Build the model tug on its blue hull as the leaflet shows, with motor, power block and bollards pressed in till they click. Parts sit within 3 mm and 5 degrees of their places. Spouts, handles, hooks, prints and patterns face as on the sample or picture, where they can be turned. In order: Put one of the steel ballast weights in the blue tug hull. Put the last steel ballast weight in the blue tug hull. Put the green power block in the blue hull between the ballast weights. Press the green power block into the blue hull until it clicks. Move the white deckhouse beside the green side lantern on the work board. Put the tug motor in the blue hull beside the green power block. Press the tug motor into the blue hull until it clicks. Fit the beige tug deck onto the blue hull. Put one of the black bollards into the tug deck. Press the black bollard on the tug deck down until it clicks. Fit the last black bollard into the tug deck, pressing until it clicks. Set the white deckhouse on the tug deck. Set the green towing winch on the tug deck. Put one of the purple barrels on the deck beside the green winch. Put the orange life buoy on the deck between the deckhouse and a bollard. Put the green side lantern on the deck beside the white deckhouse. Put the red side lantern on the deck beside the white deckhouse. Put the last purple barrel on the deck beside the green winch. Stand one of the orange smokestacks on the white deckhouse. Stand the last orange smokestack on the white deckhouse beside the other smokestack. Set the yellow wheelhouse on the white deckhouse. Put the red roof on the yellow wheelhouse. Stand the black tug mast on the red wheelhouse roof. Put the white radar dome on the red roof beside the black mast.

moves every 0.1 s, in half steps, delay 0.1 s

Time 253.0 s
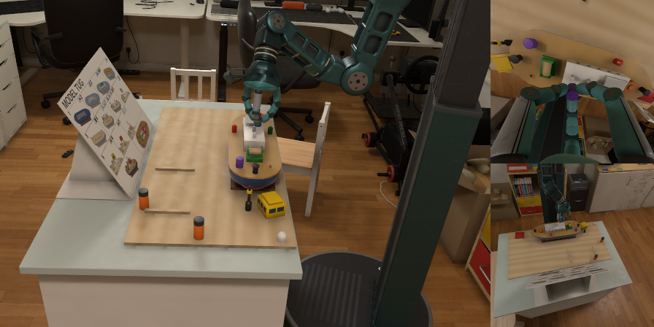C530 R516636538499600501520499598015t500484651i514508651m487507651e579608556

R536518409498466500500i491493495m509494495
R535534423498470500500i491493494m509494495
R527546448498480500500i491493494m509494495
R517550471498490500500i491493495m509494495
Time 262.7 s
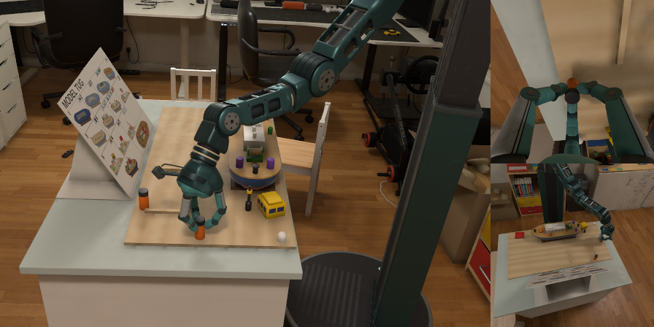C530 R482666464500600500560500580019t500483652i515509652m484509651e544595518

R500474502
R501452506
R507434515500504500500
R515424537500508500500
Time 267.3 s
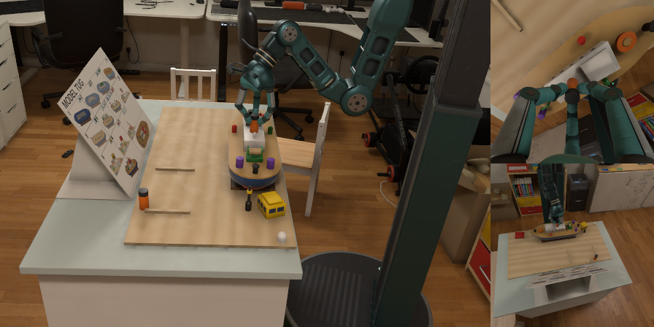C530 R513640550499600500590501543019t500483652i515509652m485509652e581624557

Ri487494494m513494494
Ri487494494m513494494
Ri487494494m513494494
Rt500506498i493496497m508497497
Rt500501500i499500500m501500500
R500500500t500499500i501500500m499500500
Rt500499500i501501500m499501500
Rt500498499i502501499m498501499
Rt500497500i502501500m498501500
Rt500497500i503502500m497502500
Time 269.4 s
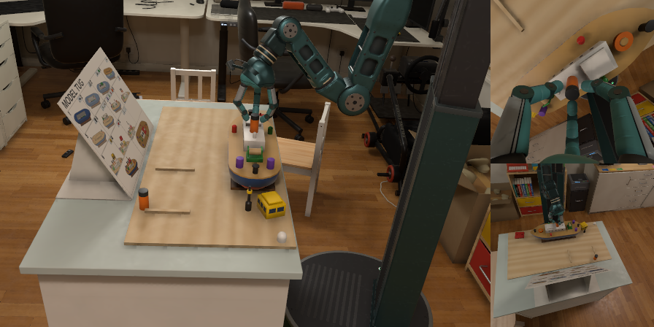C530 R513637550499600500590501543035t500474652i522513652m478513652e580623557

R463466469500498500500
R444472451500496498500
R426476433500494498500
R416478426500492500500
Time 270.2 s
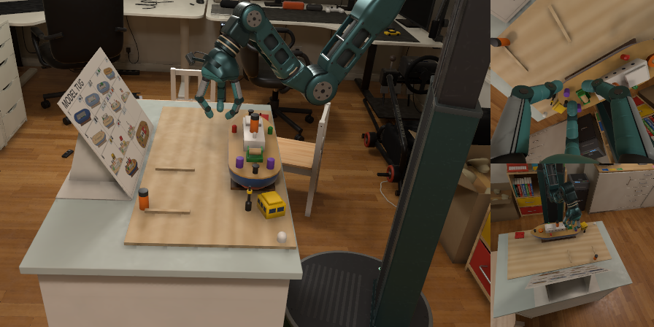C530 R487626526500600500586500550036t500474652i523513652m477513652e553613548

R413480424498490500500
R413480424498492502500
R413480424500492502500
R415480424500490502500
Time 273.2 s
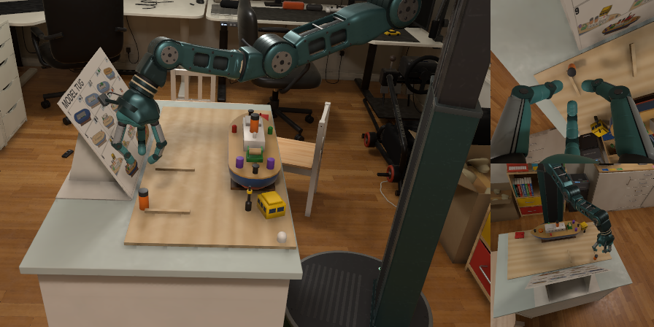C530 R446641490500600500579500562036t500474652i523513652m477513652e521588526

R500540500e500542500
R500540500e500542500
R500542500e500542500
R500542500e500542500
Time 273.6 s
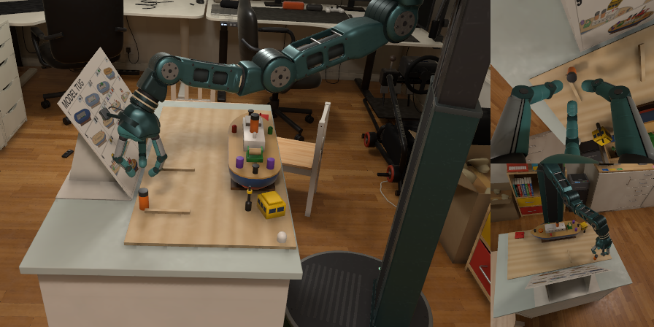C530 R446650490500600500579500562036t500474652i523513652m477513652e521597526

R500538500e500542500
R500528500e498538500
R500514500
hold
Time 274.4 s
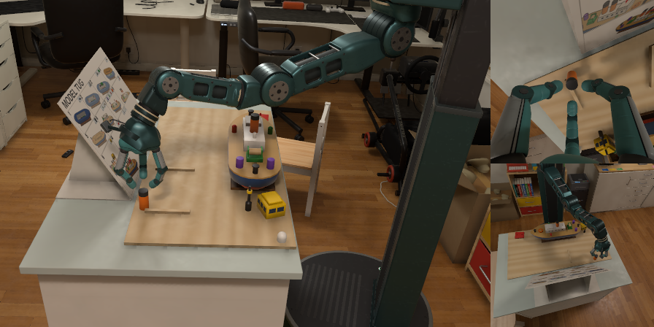C530 R446657490500600500579500562036t500474652i523513652m477513652e521606526

R502514500
R502524500
R502532500
R502536500
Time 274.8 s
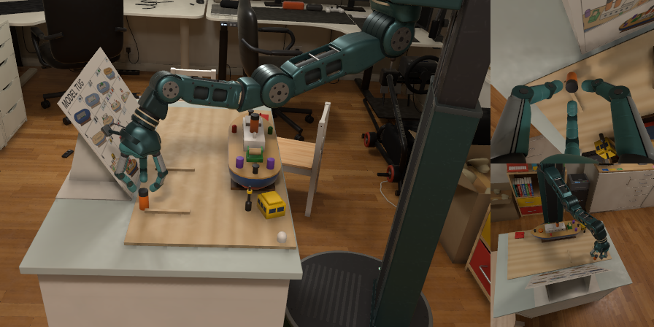C530 R446660490500600500579500562036t500474652i523513652m477513652e521607526

R500534500
R498524500
R500514500
R500506500
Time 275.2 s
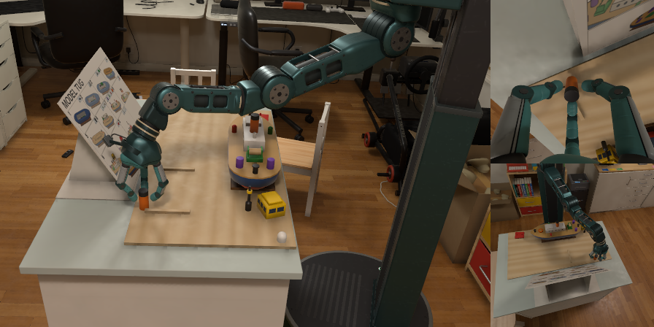C530 R446666490500600500579500562036t500474652i523513652m477513652e521608526

hold
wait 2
Rt500505500i496498500m504498500
Rt500510500i491495500m509495500
Rt500504500i497499500m502499500
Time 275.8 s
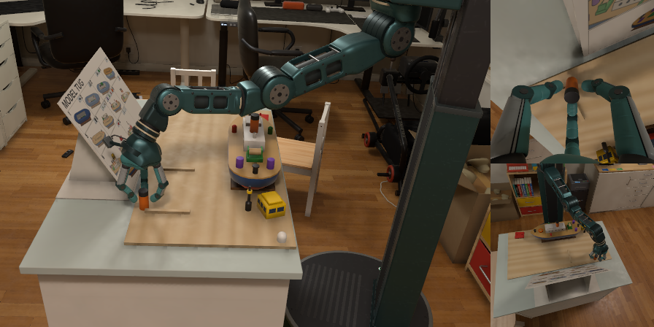C530 R446667490500600500579500562034t500475652i522513652m478513652e521608526

Rt500503499i494497498m506497498
Rt500507497i490494495m510494495
Rt500511495i486492493m514492493
Rt500510496
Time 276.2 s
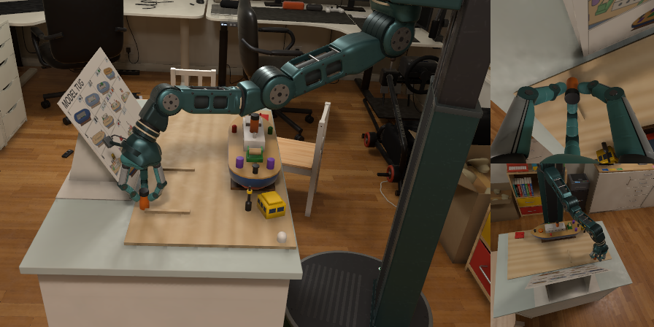C530 R446667490500600500579500562021t500481651i516509651m484509651e521608526

Rm512493494
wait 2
R500498500
R500490500e500494500
R500480500e500484500
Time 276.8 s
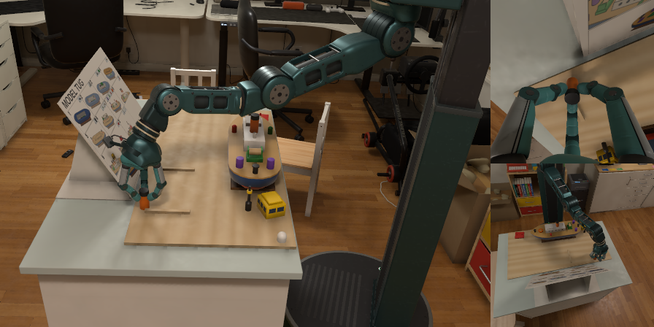C530 R447667490500600500579500562019t500482651i515509651m485509651e521608526

R500470500e500472500
R500460500e500464500
R500452500e500462500
R500452500e500464500
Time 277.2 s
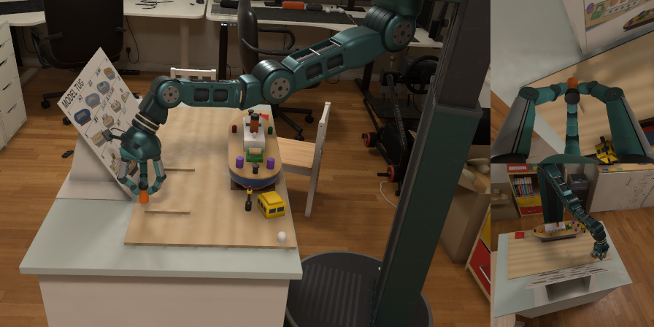C530 R446661489500600500579500562019t500482651i515509651m485509651e521603526

R502460500e502466500
R502464500e502462500
R500462500e500458500
R500462500e500460500
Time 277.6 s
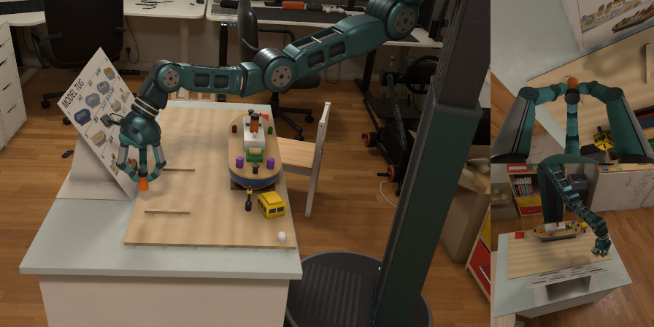C530 R447652489500600500579500562019t500482651i515509651m485509651e521596526

R500462502e500462500
R500462502e500462500
R500460500e500462500
R500460500e500462500
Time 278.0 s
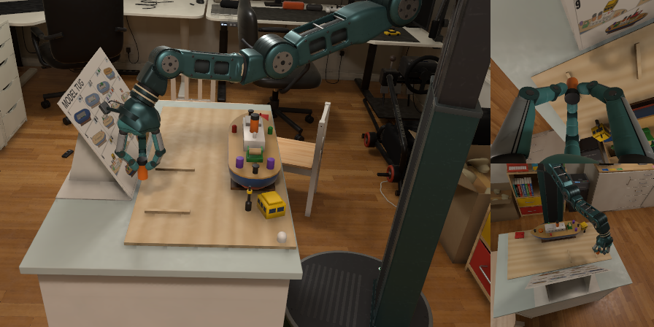C530 R446644490500600500579500562019t500482651i515509651m485509651e521588526

R500464500e500462500
R500464500e500462500
R500462500e500464500
R500462500e500464500
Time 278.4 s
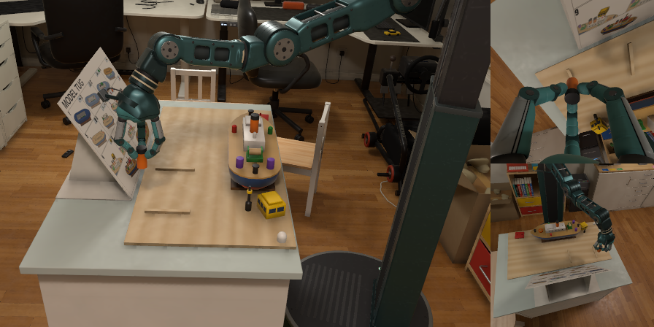C530 R446636490500600500579500562019t500482651i515509651m485509651e521580526

R500464500e502464500
R500468500e502464500
R502466500e502464500
R500460500e502460500
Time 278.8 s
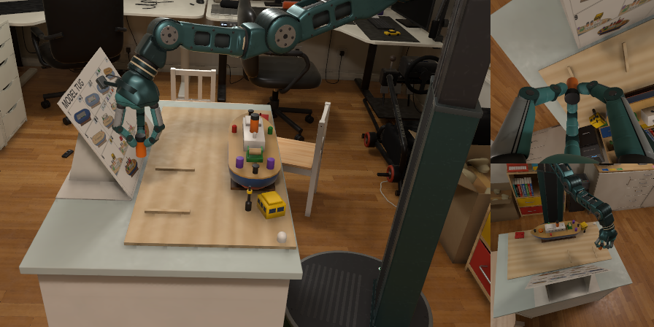C530 R446629490500600500579500562019t500482651i515509651m485509651e521572526

R500456500e500460500
R500462500e500462500
R500464500e500464500
R500466500e500466500
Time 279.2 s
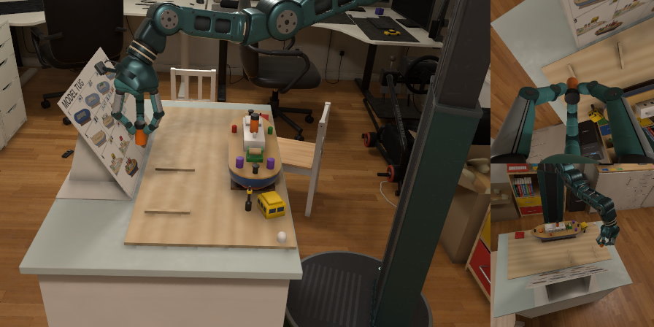C530 R446621489500600500579500562019t500482651i515509651m485509651e521565526

R500466500e500466500
R500466502e502466500
R500466502e502464500
R500464500e502464500
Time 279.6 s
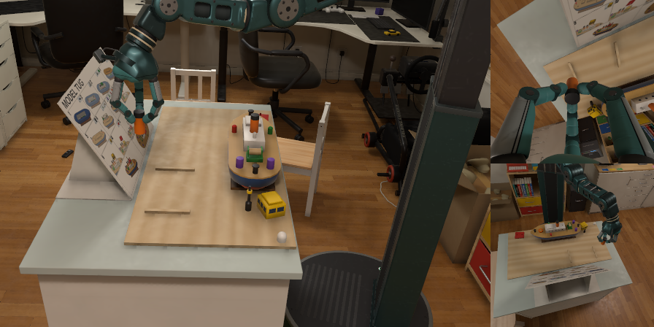C530 R446614489500600500579500562019t500482651i515509651m485509651e521557526

R502468500e502464500
R500476500e502464500
R500488500e502476500
hold
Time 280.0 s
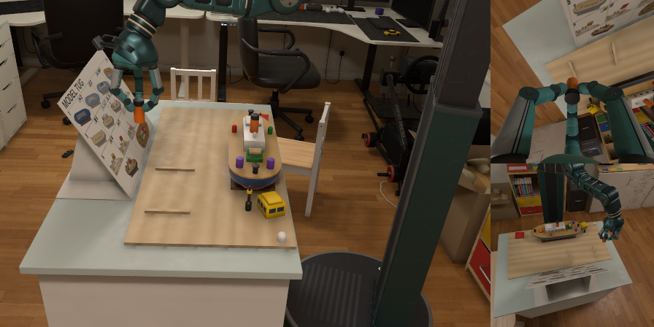C530 R447607490500600500579500562019t500482651i515509651m485509651e521550526

hold
hold
hold
R507500507
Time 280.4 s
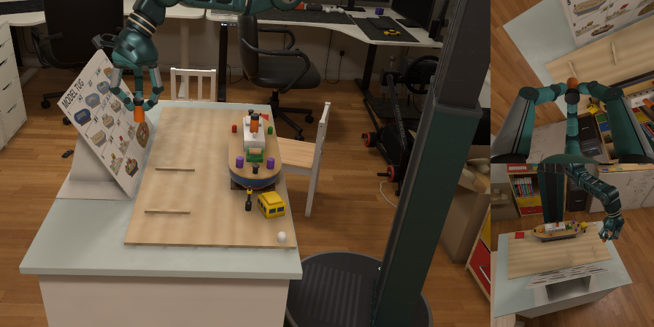C530 R446607490500600500579500562019t500482651i515509651m485509651e521549526

R519504516500498500500
R537514530500494500500
R557520541500490500500
R573526555500482498500
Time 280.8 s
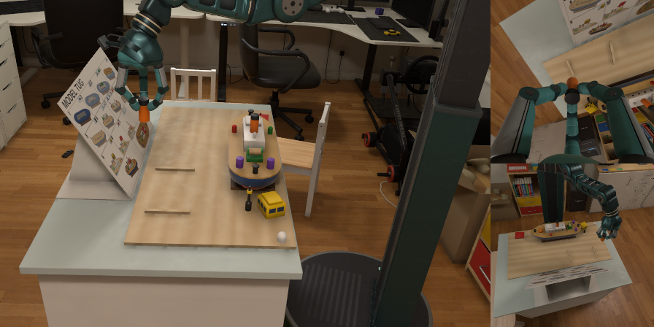C530 R450608492500600500578500563019t500482651i515509651m485509651e525558528

R583528564500474498500
R588530566500472498500
R588530566500472498500
R588530566500470498500
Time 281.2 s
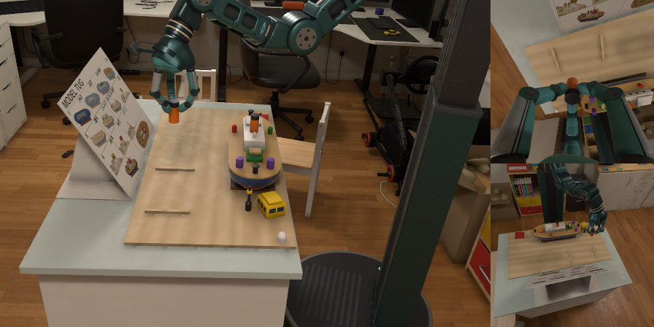C530 R466614504500600500567500574019t500482651i515509651m485509651e537579537

R586532566500470498500
R586532566500472496500
R586532566500472496500
R588532566500470496500
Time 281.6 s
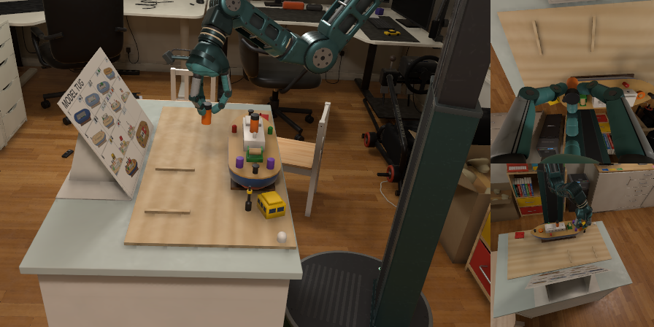C530 R484620518500600500550500586019t500482651i515509651m485509651e551592547

R586532566500470498500
R583530564500472498500
R577530559500476498500
R564530548500484496500
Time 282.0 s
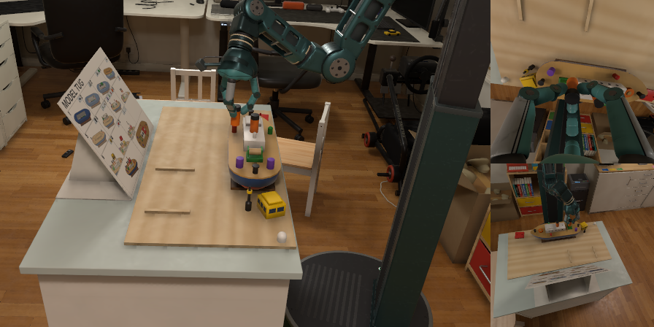C530 R502627531501600500532499595019t500482651i515509651m485509651e565600554

R549528537500490498500
R530524523
R517520514500498498500
hold
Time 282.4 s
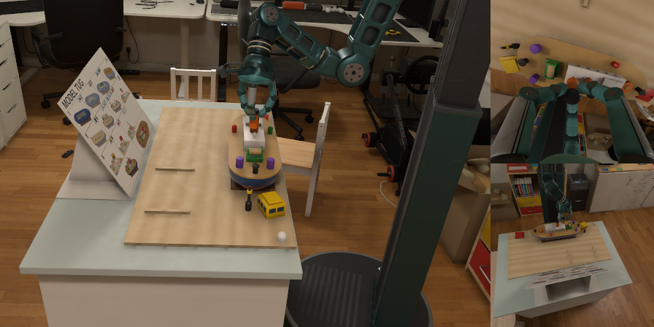C530 R513632539502600500523499597019t500482651i515509651m485509651e576603557

R502504502
hold
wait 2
R500502498
R500506498
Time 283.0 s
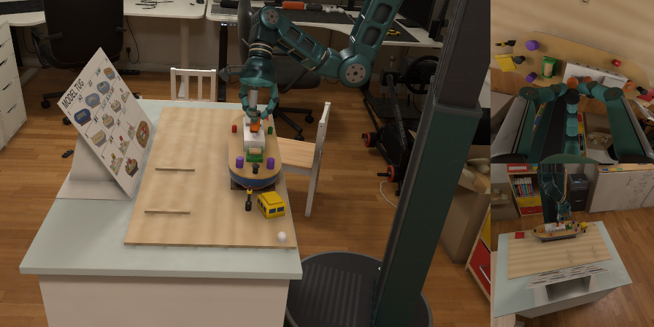C530 R514634540502600500523499597019t500482651i515509651m485509651e577603557

R500510500
R500512500
R500512500
R500512500
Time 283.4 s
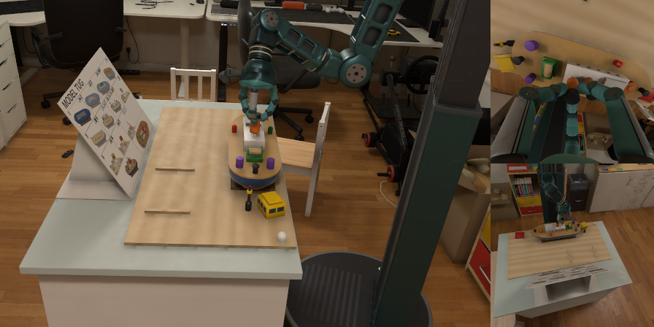C530 R514636540503600500523499597019t500482651i515509651m485509651e577603557

R500512500
R500512500
R500512500
R500514500
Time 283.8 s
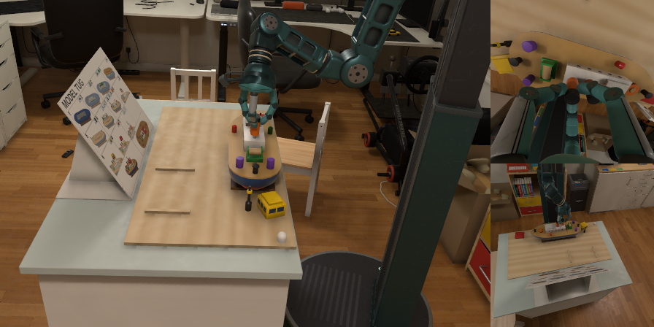C530 R514638540502600500523499597019t500482651i515509651m485509651e578603557

R500514500
R500516500
R500514500
hold
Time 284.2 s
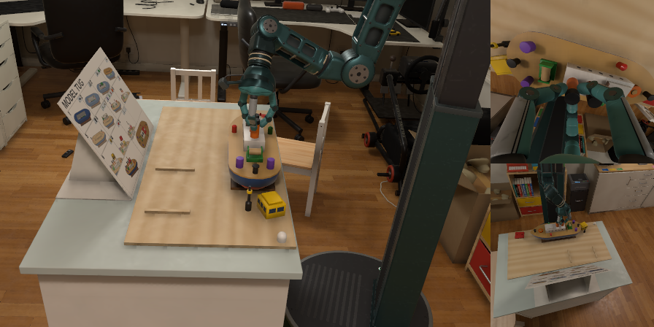C530 R514640540502600500523499597019t500482651i515509651m485509651e579604557

R500506500
R500500500
hold
hold
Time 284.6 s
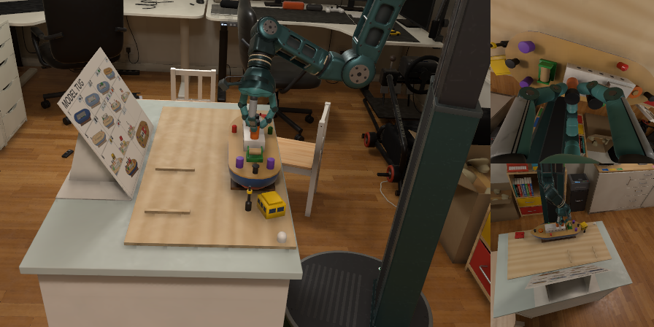C530 R514640540502600500523499597019t500482651i515509651m485509651e579604557

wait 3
Rt500506498i493496497m507496497
Rt500501500i499499500m501499500
R500500500t500499500i501500500m499500500
Rt500498500i501501500m499501500
Rt500498499i502501499m498501499
Rt500498500
Rm498501500
Rt500498501i502501501m498501501
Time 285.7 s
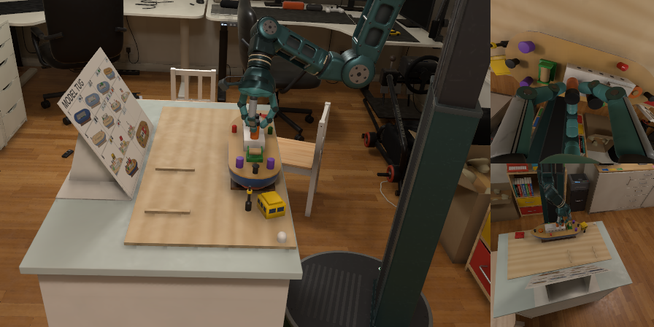C530 R514641540502600500523499597025t500479652i518510651m482510651e579604557

Rt500498500i502501501m498501501
Rt500498500i502501501m498501501
Ri502501501m498501501
Rt500499501
hold
R500494500t500495500i505503500m495503500
R500484500t500489500i509505500m491505500
R500466498t500485500i513508500m487508500
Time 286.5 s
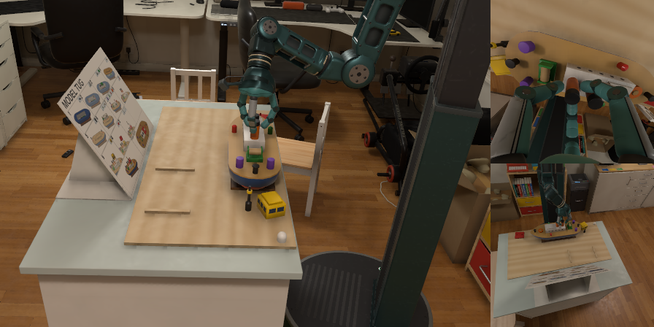C530 R514640540502600500523499597033t500475653i522512652m478512653e579604557

R503446494500496500500t500485500i513508500m487508500
R503438484500488502500t500491500
R507452466500476502500
R517480443500464500500
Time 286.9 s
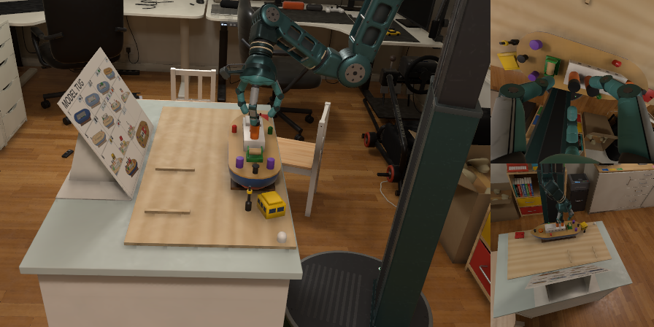C530 R514631539502600500520499598067t500458653i536521652m464521653e575603557

R525514420500452500500
R534538409498442500500
R540550411498440500500
R539552419498444500500
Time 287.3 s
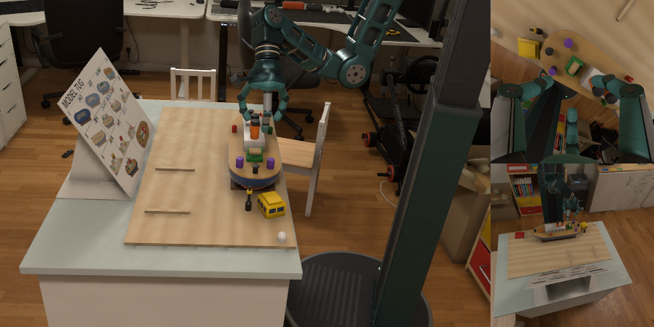C530 R519632524501600501488499599070t500457653i538522652m462522653e574602553

R535552423498446500500
R533554423498444502500
R532562417498440502500
R529570422498442500500
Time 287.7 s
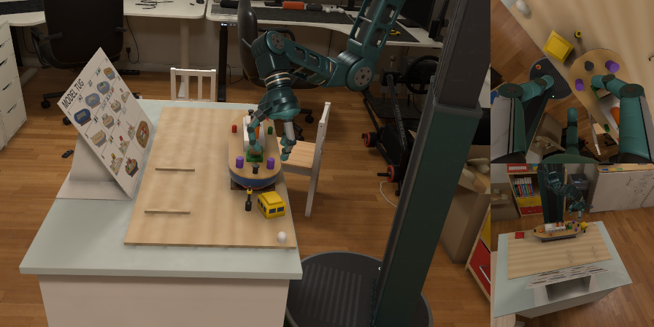C530 R526642508500600501450499586070t500457653i538522652m462522653e575602548

R521568442498456500500
R513558465498474500500
R507542485498488500500
R502526496
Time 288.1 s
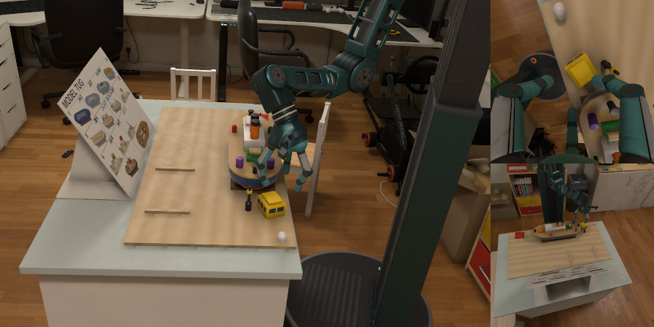C530 R531656495500600500425500566070t500457653i538522652m462522653e573601543

hold
R500502500
hold
hold
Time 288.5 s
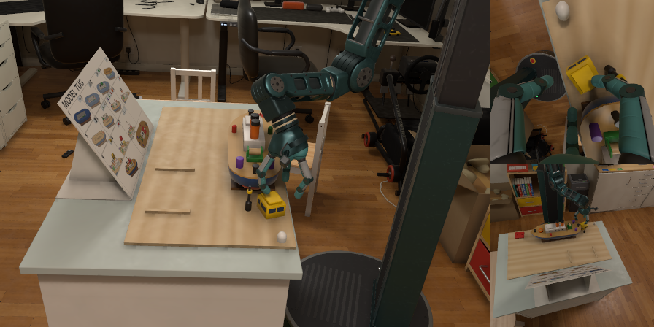C530 R531659494500600500424500565070t500457653i538522652m462522653e573601542

Rt500517500i517510500m514492500
Rt500521500i520512500m513492501
Rm514492501
Rm510494499
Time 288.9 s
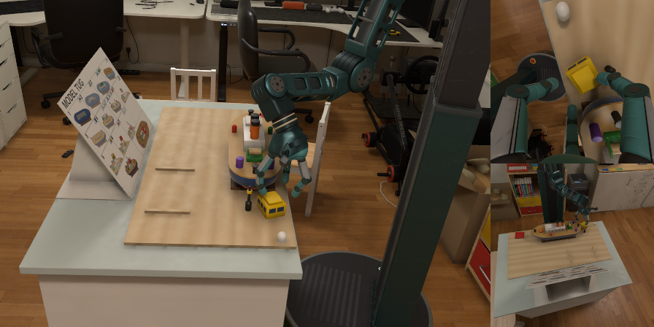C530 R531659494500600500424500565064t500471653i550529653m471517653e573601542

Ri503502500m507496499
hold
hold
hold
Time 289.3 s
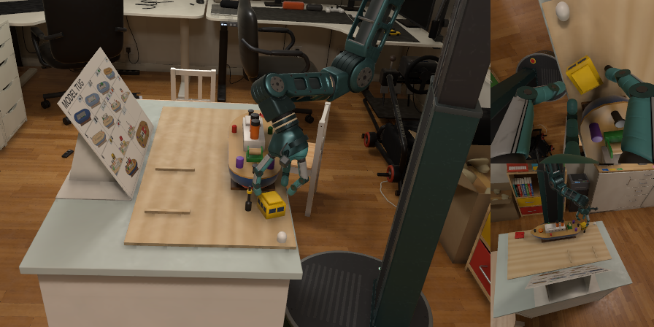C530 R531659494500600500424500565057t500478653i558534653m481511653e573601542

hold
R498506502500498500500
R498512502
R498524502500494500500
R498534502500492502500
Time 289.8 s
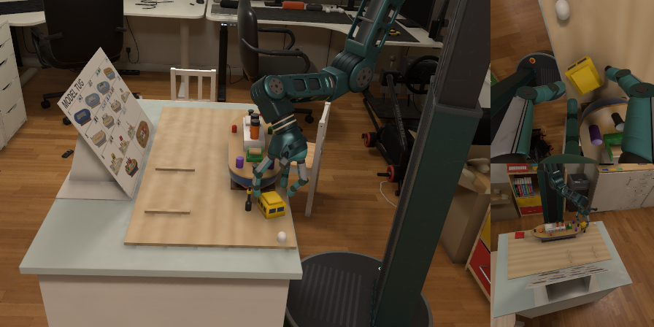C530 R531661495500600500423500564057t500478653i558534653m481511652e573601542

R498536502
R500532502
R500522500500500500500
R500514500
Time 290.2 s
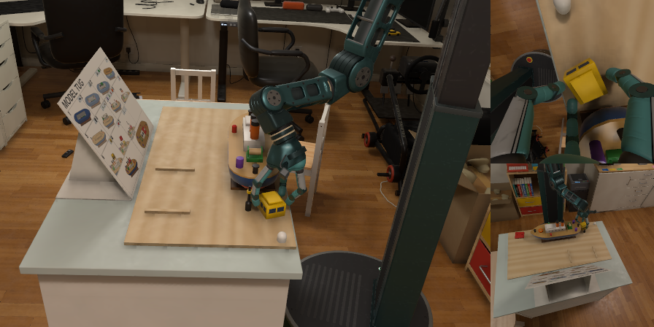C530 R531668495500600500421500561057t500478653i558534653m481511652e572601542

R498506500
hold
R500500500
hold
Ri492496500
Ri489494501
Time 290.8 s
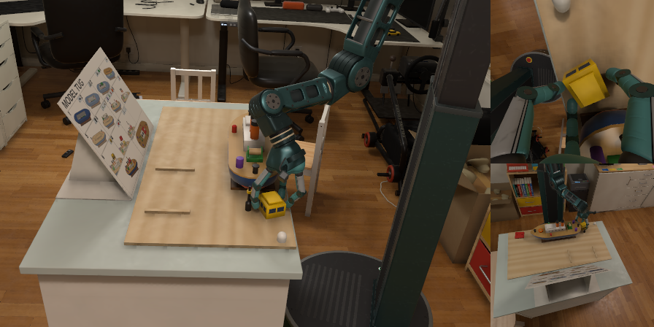C530 R531669495500600500421500561057t500478653i558534653m481511652e572600541

Ri489494501
Ri490494500
Ri490494500
Ri490494500
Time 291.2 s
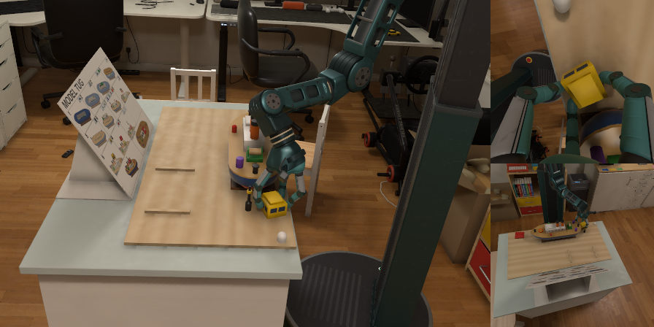C530 R531669495499600500421500561050t500478653i548528653m481511653e572600541

Rt500501500i490494500
Ri490494499
Rt500502499
Rt500503499m502499499
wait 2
R500488500
R500472500
R498446498
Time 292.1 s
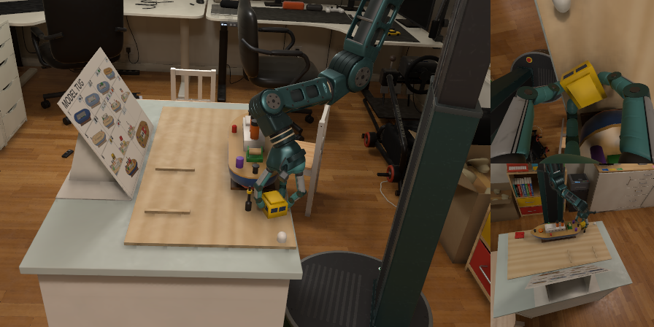C530 R531669495500600500421500561048t500478653i546527654m481511653e572600542

R496426498500498500500
R480422500497492510500
R462432503492482521500
R435446506489470535500
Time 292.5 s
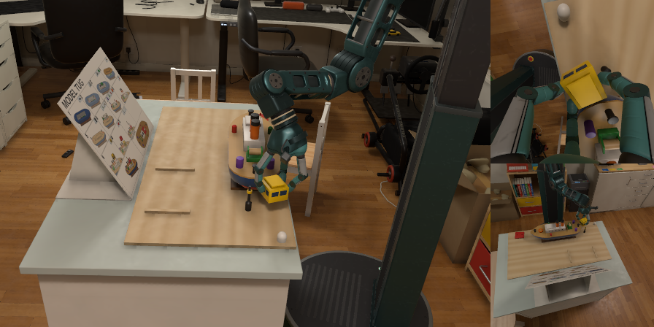C530 R529655494497600499420498560048t500478653i546527654m481511653e572601542

R417456509488460547500
R413462510487452553500
R415464510491448553500
R423464513495446552500
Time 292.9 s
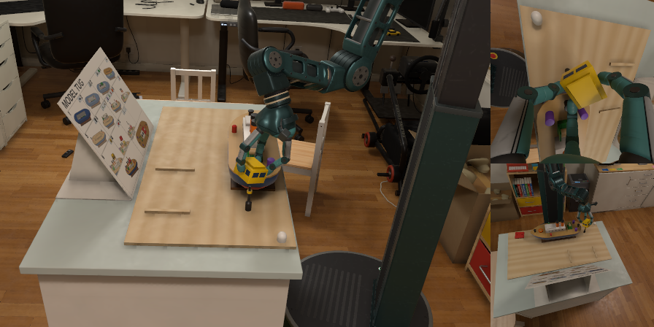C530 R513646496470594485410477538048t500478653i546527654m481511653e571600543

R428460514499444550500
R440460517506442547500
R448458519510442545500
R458460524514440543500
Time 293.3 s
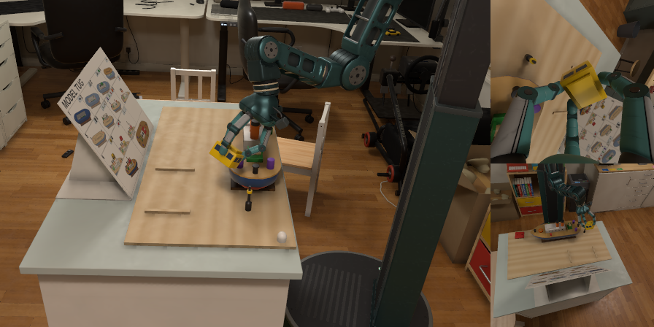C530 R498637498448579468416446503048t500478653i546527653m481511652e570600545

R465462527516440542500
R475466532521440536500
R483468537527438533500
R490474543532438529500
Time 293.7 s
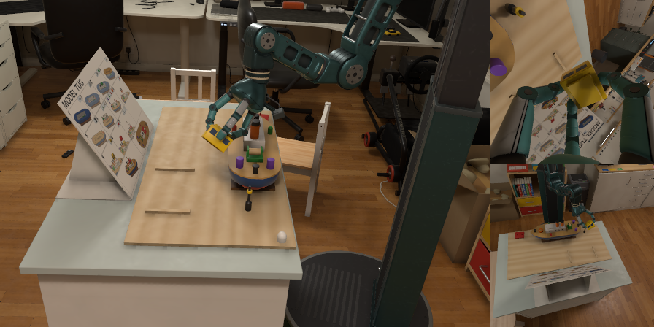C530 R490629503444568453441427465048t500478653i546527653m481511652e570601547

R495478550534440525500
R503484556538440520500
R510486565543440516500
R515490574545442510500
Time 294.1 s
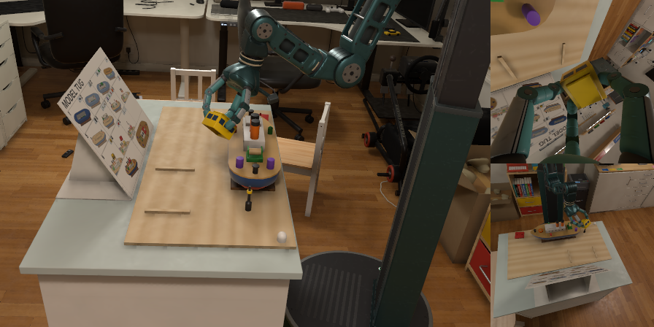C530 R489625513454571447478433430048t500478653i546527653m481511652e569600549

R521492582548444504500
R526492591550446499500
R533490597553446495500
R539488606553448489500
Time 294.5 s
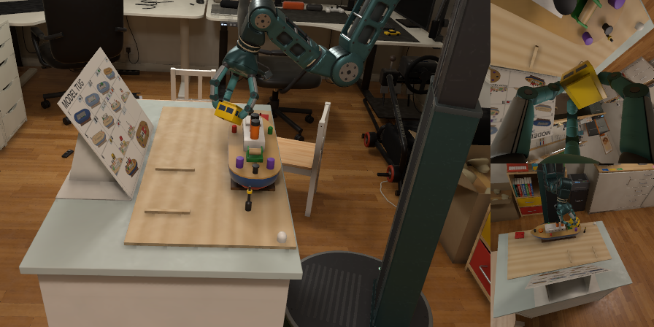C530 R493623530471586457513459410048t500478653i546527653m481511652e568600551

R542488610554452483500
R543494606550460478500
R542504594544466478500
R532528569532476481500
